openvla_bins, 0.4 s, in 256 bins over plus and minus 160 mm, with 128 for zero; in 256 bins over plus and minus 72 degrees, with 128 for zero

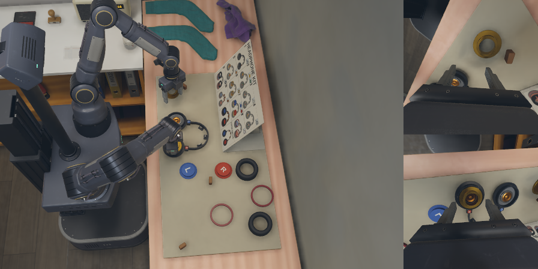R -118 36 1790, 0 26 97, -9 -96 26, 69. L -125 -168 1910, -1 63 78, 75 -51 42, 70. Base. Camera 1706, 1 -45 -90

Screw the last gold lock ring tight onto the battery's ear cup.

128 134 125 145 117 49 213 121 97 149 147 106 91 145 128 128 128
